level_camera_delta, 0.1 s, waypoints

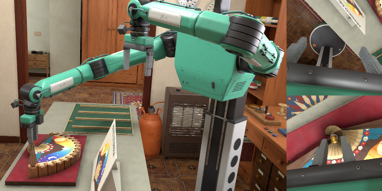R -441 578 1221, 0 100 -1, 18 0 98, 27. L -8 212 1083, 0 100 0, -67 0 75, 110. Base. Camera 672, 2 27 96, 100 -7 0

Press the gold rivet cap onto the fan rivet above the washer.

R500469499501500500500 L500500500500500500500 B500500500
